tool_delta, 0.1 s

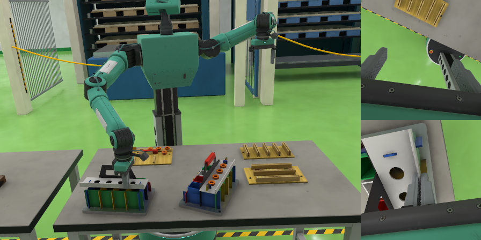R -255 683 1131, -3 100 2, -14 2 -99, 3. L 414 315 1689, 0 100 0, -97 0 -24, 110. Base. Camera 815, -2 34 94, 100 5 0

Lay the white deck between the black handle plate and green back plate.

R500499505500499500497 L500500500 B500500500
